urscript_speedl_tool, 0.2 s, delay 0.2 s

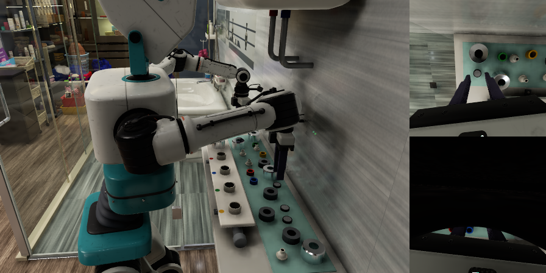R 259 557 915, 0 100 0, -1 0 -100, 43. L 165 557 1316, 0 100 0, 25 0 -97, 43. Base. Camera 614, 0 41 91, 100 1 0

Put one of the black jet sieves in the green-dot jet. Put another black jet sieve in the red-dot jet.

speedl(in_tool([0.000, 0.000, 0.056, 0.00, 0.00, 0.00]), a=5) # right
rq_move(169) # right
speedl(in_tool([0.000, 0.000, 0.000, 0.00, 0.00, 0.00]), a=5) # left
rq_move(169) # left
set_base([0.000, 0.000, 0.00])
